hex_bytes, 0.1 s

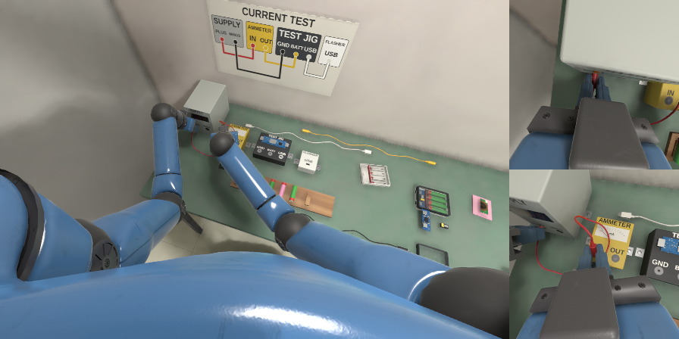R -112 691 524, -7 71 70, 99 0 10, 11. L -261 729 594, 16 87 46, 95 0 -32, 11. Base. Camera 782, 0 88 47, 100 0 0

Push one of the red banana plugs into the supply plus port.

800800800800800800FFF800800800800800800BEF800800800
